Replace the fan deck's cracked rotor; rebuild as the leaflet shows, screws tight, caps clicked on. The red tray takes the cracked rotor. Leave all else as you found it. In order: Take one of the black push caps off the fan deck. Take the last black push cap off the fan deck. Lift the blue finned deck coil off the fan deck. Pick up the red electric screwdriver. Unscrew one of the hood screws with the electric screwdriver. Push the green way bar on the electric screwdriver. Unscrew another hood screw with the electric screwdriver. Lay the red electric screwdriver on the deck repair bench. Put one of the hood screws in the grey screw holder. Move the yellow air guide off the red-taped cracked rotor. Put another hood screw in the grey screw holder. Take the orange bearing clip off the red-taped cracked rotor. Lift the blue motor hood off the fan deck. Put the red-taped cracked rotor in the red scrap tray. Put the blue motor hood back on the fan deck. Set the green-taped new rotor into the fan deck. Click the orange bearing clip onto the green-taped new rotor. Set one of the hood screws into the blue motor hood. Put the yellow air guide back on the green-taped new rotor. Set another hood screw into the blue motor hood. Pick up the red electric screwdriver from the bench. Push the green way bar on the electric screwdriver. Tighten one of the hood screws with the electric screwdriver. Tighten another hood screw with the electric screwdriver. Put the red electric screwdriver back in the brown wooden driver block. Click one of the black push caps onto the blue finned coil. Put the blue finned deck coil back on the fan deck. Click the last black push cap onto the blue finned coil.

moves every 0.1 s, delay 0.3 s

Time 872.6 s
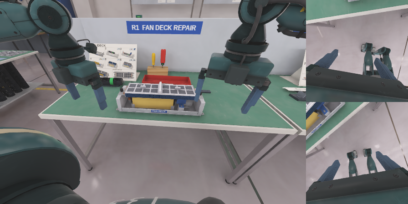C538 R545550313499600500591501458110e600507262 L450556323501600500590499457110e385511286 E525537

hold
R500497500 L500497500
R500490500e500491500 L500490500e500490500
R500482500e500482500 L500482500e500482500
R500478500e500478500 L500478500e500478500
R500478500e500479500 L500478500e500479500
R500482500e501480500 L500482500e499481501
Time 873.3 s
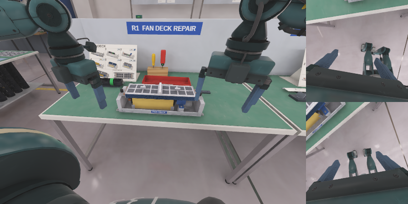C538 R545549313499600500591501458110e599506262 L450555323501600500590499457110e385511286 E525537

R500490500e501487500 L500490500e499488501
hold
hold
hold
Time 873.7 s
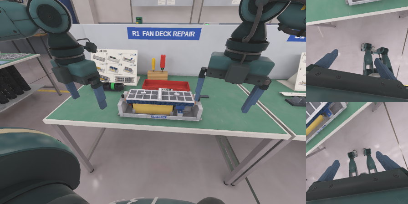C538 R545550313499600500591501458110e600507262 L450556323501600500590499457110e385511286 E525537

hold
hold
R500500500
L501501503501500499500
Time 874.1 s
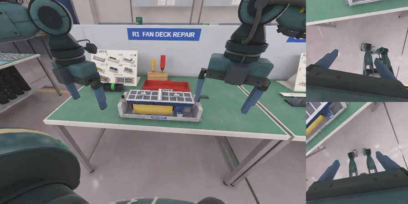C538 R545550313499600500591501458110e600507262 L450556323501600500590499457110e385511286 E525537

L502502507503501498500
L503502511505502497500e498503498
L504502515507502495500e497503496
L505502519510503494500e496505496
L507503524512504493500e496507498
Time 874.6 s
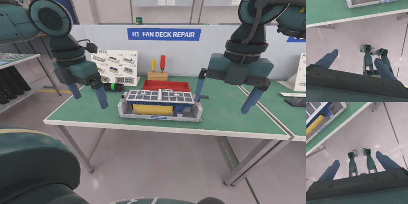C538 R545550313499600500591500458110e600507262 L451557326504600504590498456110e384512286 E525537

L508502528514506493500e496510499
L509500531516507492500e496511498
L510497534519508492500e495511497
L511494537521509492500e495513499
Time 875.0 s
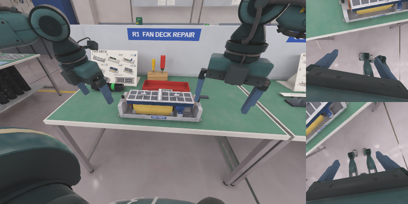C538 R545550313499600500591500458110e600507262 L453558336514597520586498450110e382515285 E525537

L512491538523511493500e496514500
L514488539526513494500
L516484537529514495500
L519479534531516496500e497517502
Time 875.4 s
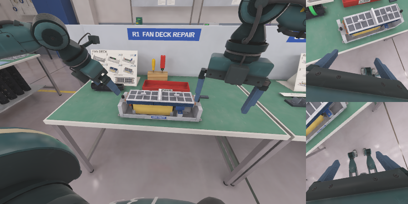C538 R545550313499600500591501458110e600507262 L458556352529584545578506438110e381521285 E525537

L522475529533518497500e498517503
L525471523535519499500e499515504
L528468515537520501500e500516506
L532467506539521502500e501517508
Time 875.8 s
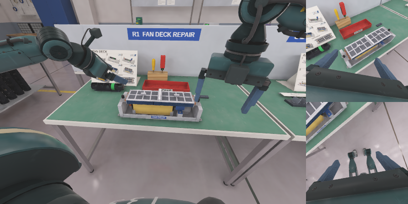C538 R545550313499600500591500458110e600507262 L468546368551551570560537429110e379528286 E525537

L533467496541521503500e502514508
L534468485542522505500e502510507
L534473475541522507500e503509509
L534480466541522507500e504508510
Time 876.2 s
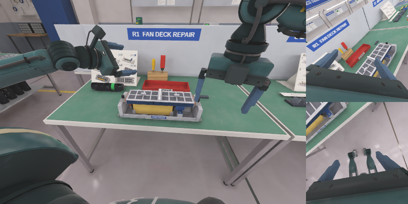C538 R545550313499600500591500458110e600507262 L480533369570515570540573444110e380535289 E525537

L531487460539522507500
L530495453539524510500
L523502455535521510500
L518510458531519511500
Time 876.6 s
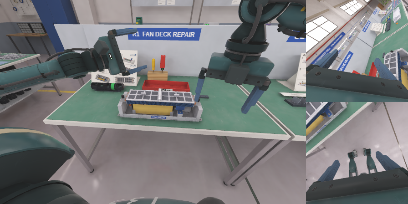C538 R545550313499600500591500458110e600507262 L494525356589489543518597487110e381538292 E525537

L515517459530519513500
L512523460530520514500
L510529460530522516500e506502511
Re500498500 L508536460531524518500e508499514
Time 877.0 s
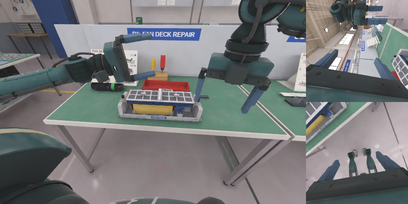C538 R545550313499600500591500458110e600507262 L503530334600494504504593538110e382540295 E525537

Re499499500 L503542462532526519500e510497516
L497549464535529522500e513496518
Re499499500 L489551473534529524500e513493519
L483548485530526524500e514491517
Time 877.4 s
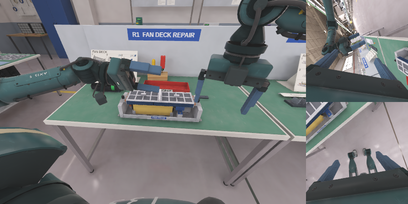C538 R545551313500600500591500458110e600507262 L505544319595520476503572570110e386541300 E525537

L478543497528522523500e511489513
L474538506526520523500e511487512
L472532512524517523500e511488511
L471525517521514522500e510488509
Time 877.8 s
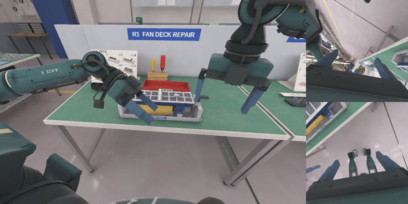C538 R545550313499600500591500458110e599506261 L498564312567565463517535592110e391537307 E525537

L471518520519512521500e510488508
L473512521517510520500e509487507
L475508520515508518500e509489506
L478504518513507515500e506492504
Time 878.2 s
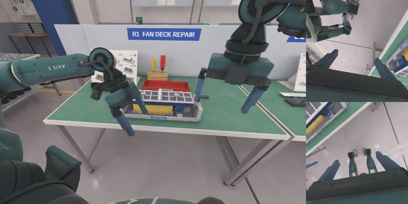C538 R545550313499600500591500458110e599506261 L483576321529594479533510594110e395531311 E525537

L481501516510505513500e505492503
L485499514508503510500e505492502
L490499510506502508500
L494499506504502505500
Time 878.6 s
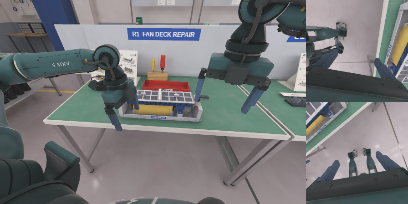C538 R545550313499600500591500458110e600506261 L475577328508599494540503591110e397527313 E525537

L497500503502501502500
hold
hold
hold
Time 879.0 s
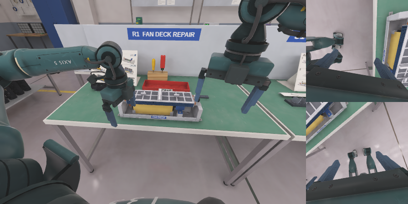C538 R545550313499600500591500458110e599506261 L472577331500600500543500590110e398526313 E525537

B503500502
B510502506
B521504513
B532505520
B542507526
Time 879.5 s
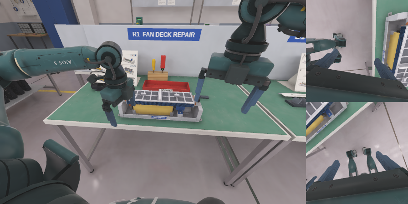C538 R545550313499600500591501458110e599506262 L472577331500600500543500590110e398526314 E525537

L500500501 B550509531
B556510535
B560511538
B563512540
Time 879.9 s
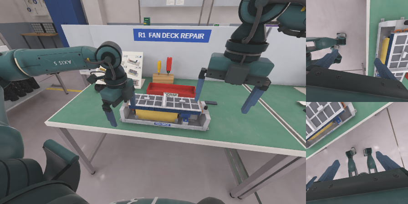C538 R545550313499600500591501458110e599506257 L472577331500600500543500590110e398526311 E525537

B565512541
B564512541
B561512539
B556511536
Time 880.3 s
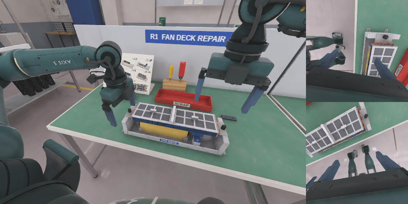C538 R545550313499600500591500458110e599506262 L472577331500600500543500590110e398526313 E525537

B550509532
B542507527
B533505521
B523504514
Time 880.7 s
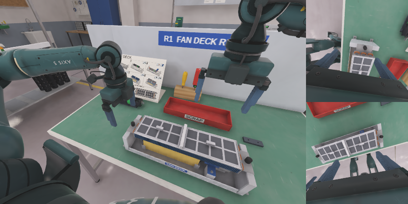C538 R545550313499600500591500458110e599506261 L472577331500600500543500590110e398526313 E525537

B512502508
hold
hold
hold
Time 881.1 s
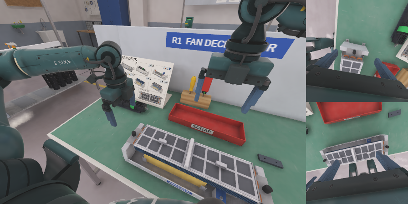C538 R545550313499600499591500458110e599506261 L472577331500600500543500590110e398526312 E525537

hold
hold
hold
hold
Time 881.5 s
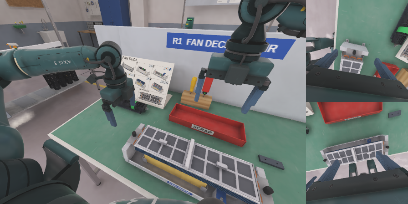C538 R545550313499600500591500458110e599506261 L472577331500600500543500590110e398526313 E525537

E491503
E468512
E439524
E417532
E413533
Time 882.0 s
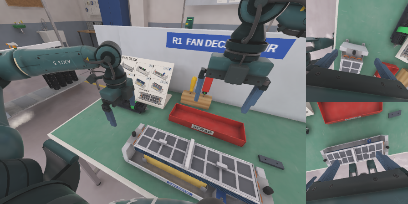C539 R542550315499600500592500462110e598506266 L467576330500600500539500592110e395525309 E523538

E432526
hold
hold
hold
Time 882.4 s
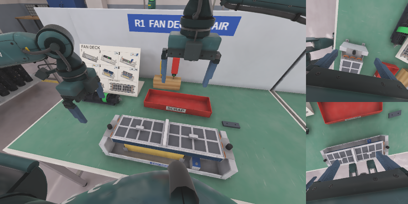C545 R514547325499600500600500492110e582503295 L438574316500600500509500600110e375523274 E505545

hold
hold
hold
hold
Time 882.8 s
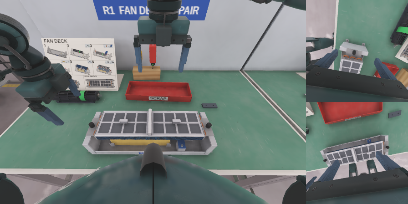C547 R505547326500600500600500501110e576503303 L430573311500600500500500600110e372522263 E500547

R503503499500503500460 L502503500500500500460
R507506497500507500460 L506507499500500500460
R514511496500512500460 L511513498500500500460
R520515494500518500460 L515518498500500500460
R527521491500524500460 L517521498500500500460
R531524489500528500460 L517520497500500500460
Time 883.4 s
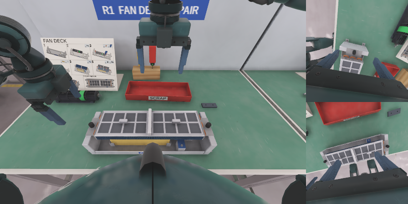C547 R507548325500600500600500494094e579503302 L432575310500600500500500600094e372522265 E500547

R533526488500530500500e533506486 L513515498
R534526488500531500500e532506484 L507509499
R534526489500531500500e532508483 L503504499
R533526489499530500500e530510483
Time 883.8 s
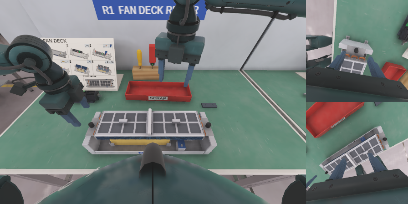C547 R519558321500600500590500457058e593506298 L439584309500600500500500600058e375523270 E500547

R533526489499530500500e530510481
R534526488500531500500
R534526488500531500500
R532525489500529500500
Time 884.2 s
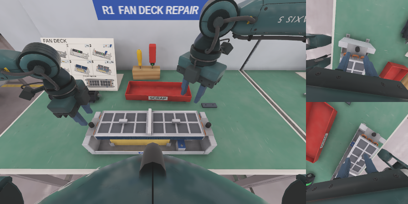C547 R536571316499600500557500418041e606510290 L440586309500600500500500600040e375523271 E500547

R528522490500526499500
R523518492500521499500
R516512494500514500500
R509507496500509500500
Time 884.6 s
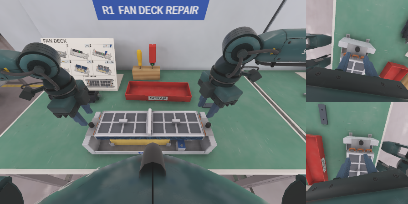C547 R549582311500600500516500401041e618517280 L440586309500600500500500600040e375523271 E500547

R504503499
hold
hold
hold
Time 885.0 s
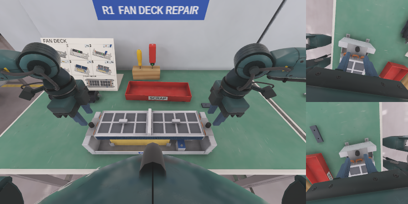C547 R554586310500600501500501400041e621520276 L440586309500600500500500600040e375523271 E500547

R500500500
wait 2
R499503499 L499504501
R499507499 L498509501
R498514499499500500500 L496517501
R498519499e495504507 L496523500499500500500
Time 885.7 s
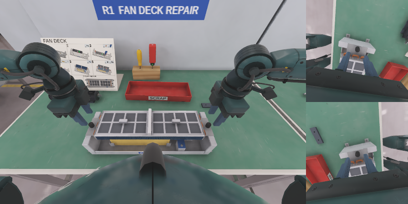C547 R554586310500600500501500400041e621520277 L440586309500600501500499600040e375523271 E500547

R498519500e496503506 L498522500
R500517500 L500518501
R501512500 L500512500
R500507500 L500507500
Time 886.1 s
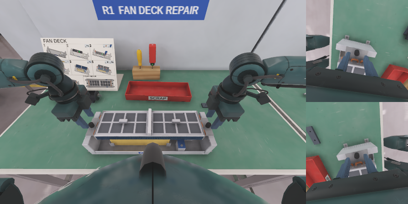C547 R553592309500600499501499400041e620521279 L439594309500600499500501600040e375526271 E500547

R500503500 L500503500
R500501500
L500500500
R500500500500500499460 L500500500500500500460
